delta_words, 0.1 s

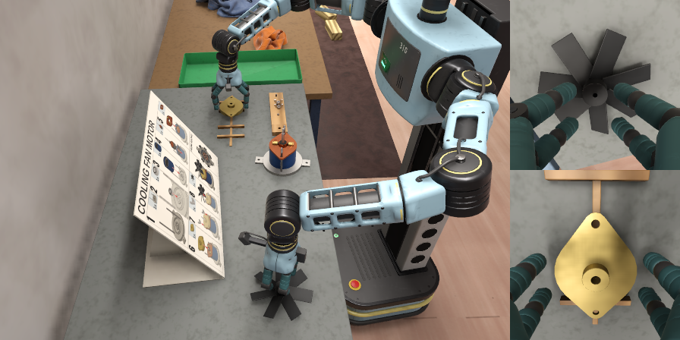R -106 825 1164, 0 100 0, -100 0 -4, 85, tips 18 -51 131, 19 51 131, -19 51 131, -19 -51 131. L 34 803 471, 0 100 0, 34 0 94, 32, tips 19 24 131, 19 -24 131, -19 -24 131, -19 24 131. Base. Camera 866, -2 70 71, 100 3 0

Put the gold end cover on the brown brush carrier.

R down 13 tipaway 0 open 1t500500500i500500500m500501500r500500500 L right 0 tipaway 0t500500499i500500500m500500500r500500500 B500500500
